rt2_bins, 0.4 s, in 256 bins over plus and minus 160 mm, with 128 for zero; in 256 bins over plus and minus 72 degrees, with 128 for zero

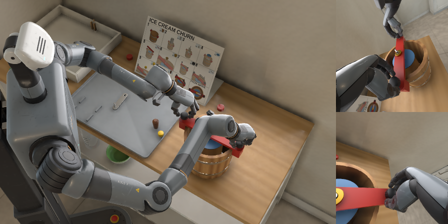R 702 -46 237, -1 0 -100, 98 19 -1, 32, tips 16 23 123, 26 70 124, 6 71 124, -13 41 57. L 531 134 243, 0 1 -100, -95 31 1, 32, tips 18 -22 123, 26 -69 123, 6 -71 124, -13 -40 58. Base. Camera 260 -834 1572, 13 59 -79, 97 -23 -2

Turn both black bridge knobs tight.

0 127 128 128 128 128 197 176 128 131 128 128 128 128 128 127 128 128 127 136 129 128 129 128 127 196 169 127 127 128 128 127 129 128 129 129 128 128 135 128 128 128
